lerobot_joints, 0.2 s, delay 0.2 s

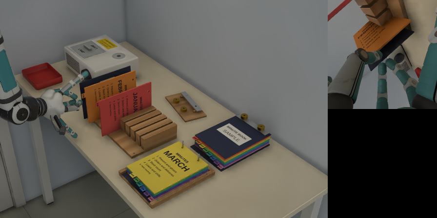R joints 41 53 119 126 66 96, 591 -218 871, 92 18 -34, -19 98 0, 13, tips 0 -14 147, 113 -37 129, 8 12 147, -9 12 147, -113 -36 129. Torso joints 708. Base. Camera -52 -1415 1756, 54 62 -57, 76 -65 1
{"j1.pos": 41.2, "j2.pos": 53.4, "j3.pos": 119.2, "j4.pos": 125.6, "j5.pos": 65.8, "j6.pos": 96.4, "grip.pos": 8, "thumb_x.pos": 0.0, "thumb_y.pos": -13.8, "thumb_z.pos": 146.9, "index_x.pos": 112.7, "index_y.pos": -36.9, "index_z.pos": 129.0, "middle_x.pos": 8.2, "middle_y.pos": 12.0, "middle_z.pos": 146.8, "ring_x.pos": -8.6, "ring_y.pos": 11.7, "ring_z.pos": 146.7, "little_x.pos": -112.6, "little_y.pos": -36.4, "little_z.pos": 129.0, "t1.pos": 707.7, "forward.pos": 0.0, "left.pos": 0.0, "turn_left.pos": 0.0}

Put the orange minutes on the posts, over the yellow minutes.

{"j1.pos": 40.1, "j2.pos": 54.3, "j3.pos": 117.0, "j4.pos": 126.3, "j5.pos": 64.8, "j6.pos": 97.5, "grip.pos": 8, "thumb_x.pos": 0.0, "thumb_y.pos": -13.6, "thumb_z.pos": 146.9, "index_x.pos": 112.5, "index_y.pos": -36.5, "index_z.pos": 129.4, "middle_x.pos": 7.8, "middle_y.pos": 12.5, "middle_z.pos": 146.5, "ring_x.pos": -8.6, "ring_y.pos": 11.8, "ring_z.pos": 146.7, "little_x.pos": -112.5, "little_y.pos": -36.3, "little_z.pos": 129.1, "t1.pos": 707.7, "forward.pos": 0.2, "left.pos": 0.0, "turn_left.pos": 0.0}
